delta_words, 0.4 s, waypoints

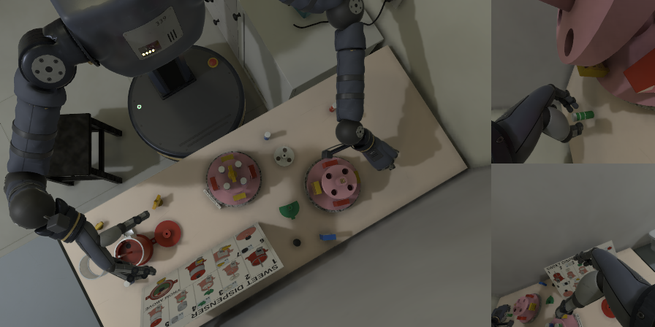R -205 790 -65, 82 54 17, 8 18 -98, 96, tips 15 -12 123, 21 106 124, 4 106 125, -13 107 122, -28 104 102. L 422 1150 180, 51 80 32, -53 0 85, 29, tips 15 -25 124, 23 -68 125, 6 -68 125, -10 -40 66, -21 -39 59. Camera 1201, 0 99 13, 100 0 0

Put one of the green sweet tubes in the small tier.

R right 0 L right 3 down 10 away 1 tipright 1 close 10t500493499i500506499m500505499r500500500l501500500
